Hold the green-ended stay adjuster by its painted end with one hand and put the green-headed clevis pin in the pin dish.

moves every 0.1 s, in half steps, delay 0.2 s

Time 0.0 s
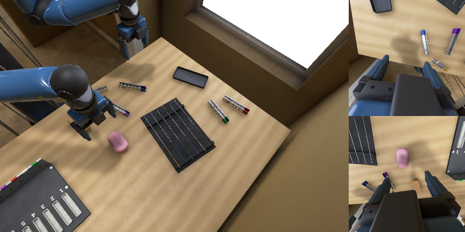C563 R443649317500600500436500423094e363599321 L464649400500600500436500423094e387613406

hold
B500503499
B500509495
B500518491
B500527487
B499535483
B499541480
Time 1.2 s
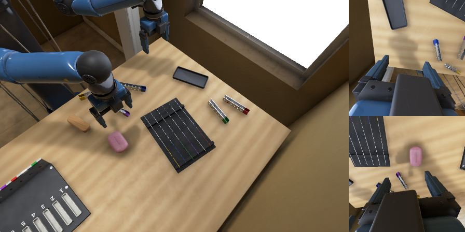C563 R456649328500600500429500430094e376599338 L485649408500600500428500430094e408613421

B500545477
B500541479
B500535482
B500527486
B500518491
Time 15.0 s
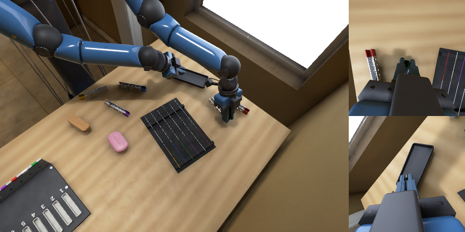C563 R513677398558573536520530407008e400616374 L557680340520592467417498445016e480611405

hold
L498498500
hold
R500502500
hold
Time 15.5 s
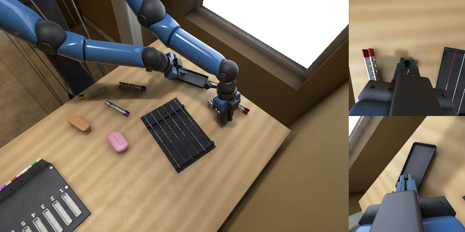C563 R514679399558573536520530407008e404613375 L557683340521593468417500445016e481610403

hold
R500498500 L500500500
hold
hold
hold
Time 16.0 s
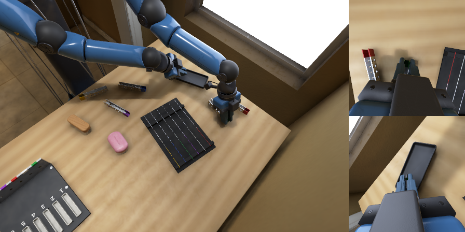C563 R514679399558573536520530407008e404613375 L557683340520593468417499445016e481610403

R500500500500498500512
hold
hold
hold
hold
hold
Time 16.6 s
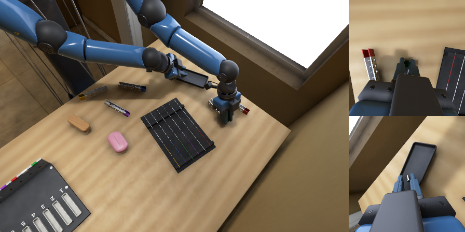C563 R514680399557573537521530407020e404613375 L557683340520593468417499445016e481610403

R496492496 L500500500500500500520
R489478491
R482470484500502500503
R477468476
R472468469500500500504 L500488500
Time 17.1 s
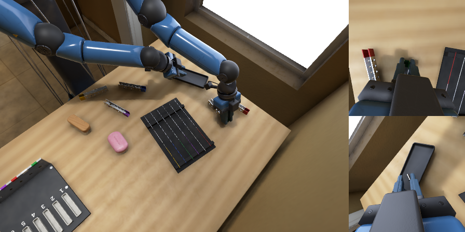C563 R513676398557573536521530407020e402615374 L557683340520593469417499445016e482610403

R472468461 L500468500
R469470457500500500504 L498450500500500500503
R467470457 L496440504
R465468458 L495432507500500500505
R467468457 L493428509
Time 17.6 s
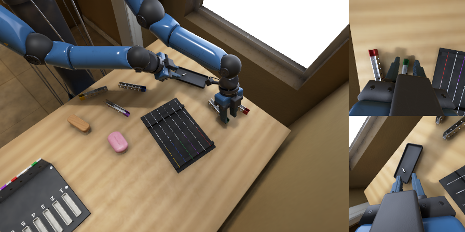C563 R504668388558573536520530407028e392622371 L557675340520593468417499445039e480611404

R476476468 L493444509
R489490487 L496474504
R500498498500500500503 L500494502
R502500500
hold
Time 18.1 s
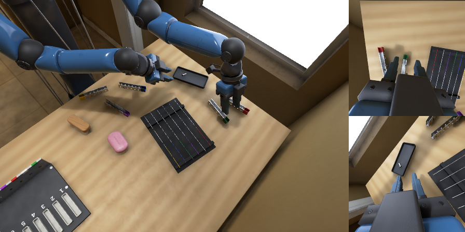C563 R498662380558573536520530407028e385625368 L555662342521593468417499444044e478614406

hold
R498500500
hold
hold
hold
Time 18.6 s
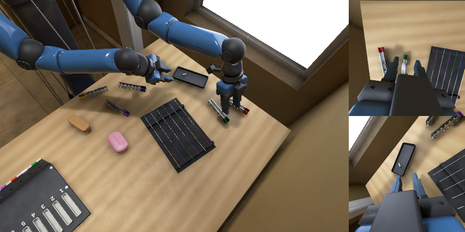C563 R498662380558573536520530407031e385625368 L555662342520593468417499444044e478614406

hold
hold
hold
hold
hold
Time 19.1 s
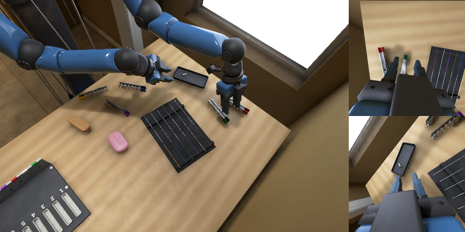C563 R498662380558573536520530407031e385625368 L556662342520593468417499444044e478614406

hold
hold
hold
hold
hold
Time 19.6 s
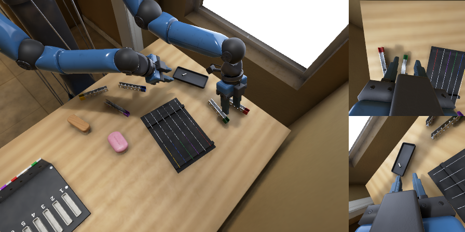C563 R498662380558573536520530407031e385625368 L555662342520593468417499444044e478614406

done
